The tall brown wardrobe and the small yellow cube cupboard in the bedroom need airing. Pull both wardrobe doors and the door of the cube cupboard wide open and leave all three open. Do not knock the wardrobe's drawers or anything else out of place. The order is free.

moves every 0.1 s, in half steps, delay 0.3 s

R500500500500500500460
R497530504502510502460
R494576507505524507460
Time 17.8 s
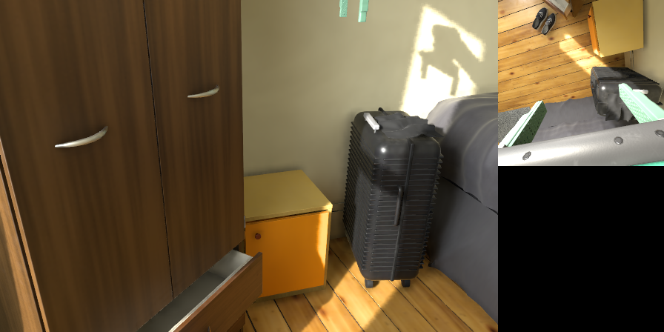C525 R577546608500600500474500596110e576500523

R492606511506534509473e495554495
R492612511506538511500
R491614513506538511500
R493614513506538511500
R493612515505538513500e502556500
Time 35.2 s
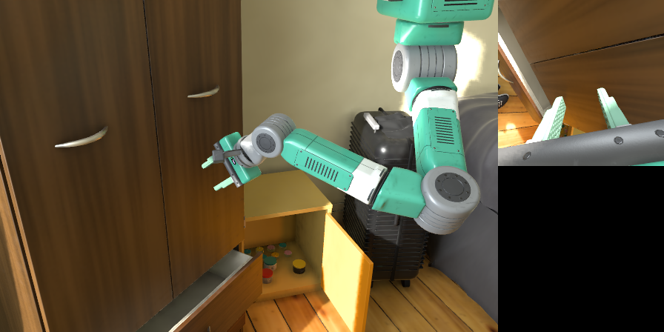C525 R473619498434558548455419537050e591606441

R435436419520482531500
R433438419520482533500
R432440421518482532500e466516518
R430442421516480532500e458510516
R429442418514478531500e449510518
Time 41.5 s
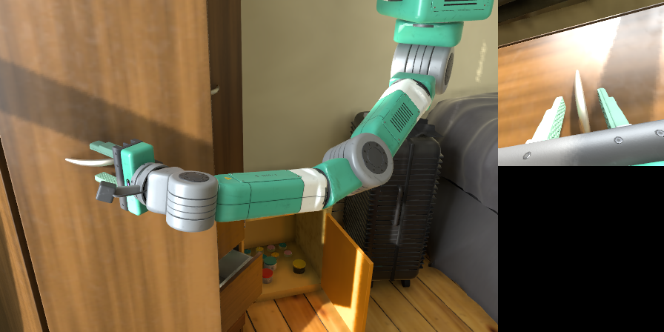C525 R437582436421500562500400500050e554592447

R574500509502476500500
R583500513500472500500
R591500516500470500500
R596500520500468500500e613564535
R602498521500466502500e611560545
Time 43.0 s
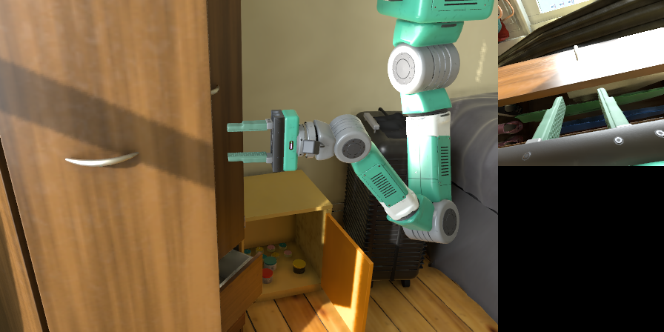C525 R488582460401500488500400500050e602645488

R431500476498490500500
R450498463498494500500
R473500454
R494504442500498500500
R506502422e518480461
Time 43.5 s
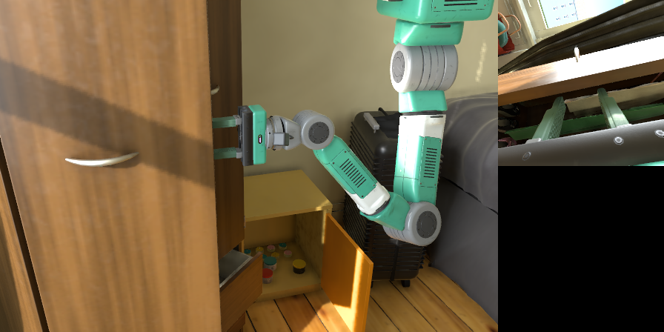C525 R472582459403500476500400500050e592641480

R507500405500496500500e523474449
R507500397e521470447
R502500398500496500500e517466448
R498500400500494500500e510464449
R492500398e504460448
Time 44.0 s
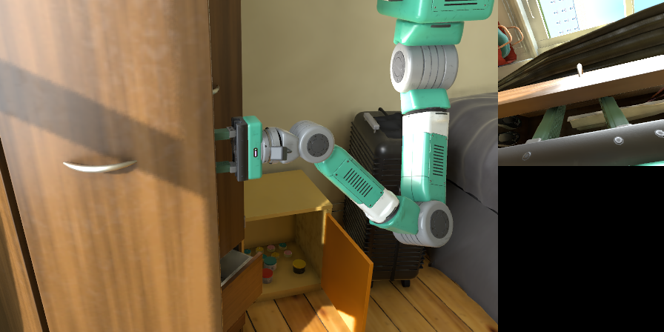C525 R472582438404500474500400500050e596636469

R485500401500496500500e498458449
R482500409500494498500e493456454
R478502420e488458459
R475502432500496500500e485462464
R477500440
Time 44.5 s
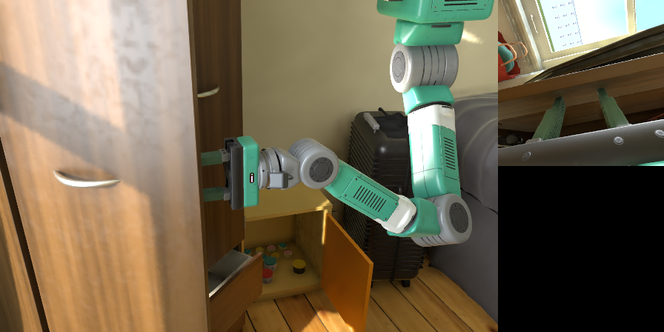C525 R469582410405500470500400500050e597625455

R479500451500498500500
R483500464500498500500
hold
hold
R500502502
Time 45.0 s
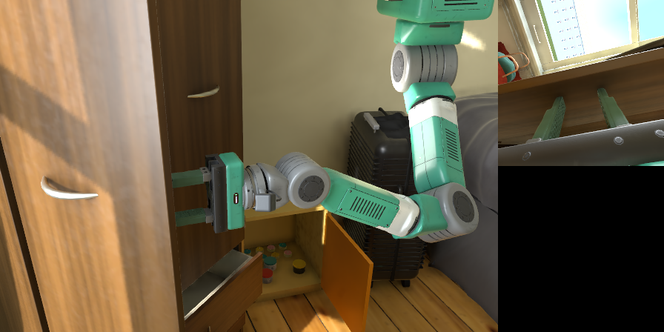C525 R463582397405500468500400500050e593615447

hold
B497500500
B488500500
B476500500
B463500499
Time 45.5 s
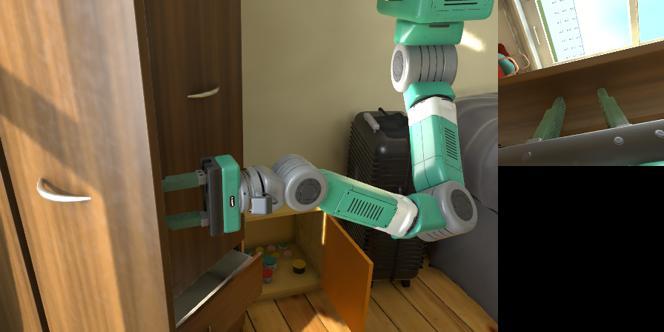C525 R463582397405500468500400500050e593615447

B452500499
B444500499
B439500499
B438500499
B440499499
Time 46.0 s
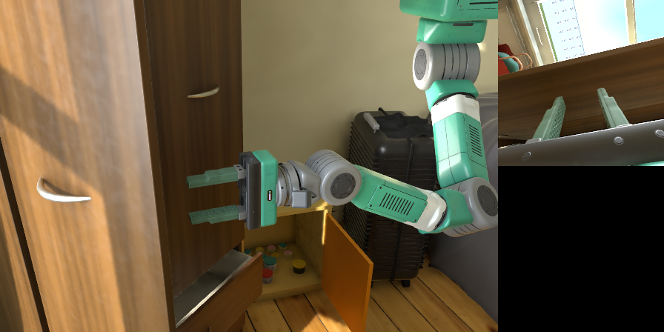C525 R483582403405500468500400500050e613615452

B444499500
B450500500
B460500499
B472500499
B486500500
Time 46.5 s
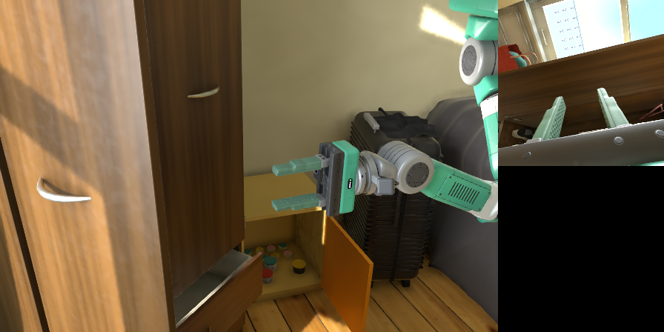C525 R514583412405500468500400500050e644615461

hold
hold
hold
hold
hold
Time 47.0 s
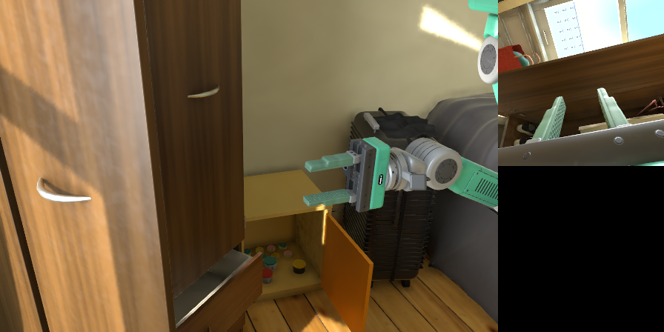C525 R521582414405500468500400500050e651615463

hold
hold
R487500546500510498500
R471500592503522495500
R465500611503526495500e497492493
R465500611503528495500e496486489
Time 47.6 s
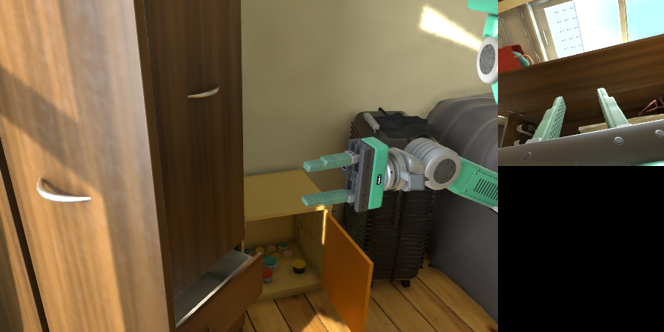C525 R521582414405500469500400500050e651616463

R467500610503528496500e492486490
R467498612503530496500
R467500612502530498500
R469500614500530498500e479486494
R469498612500528500500e475484493
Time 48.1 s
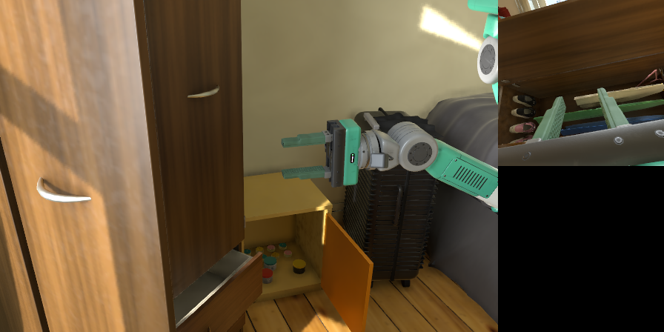C525 R511582447400505495495400498050e649613461

R469498614500528500500e471484494
R469500610500526500500e468486498
R471500611502526502500e464486499
R471500611502526502500e461488502
R471500611500524502500e456488505
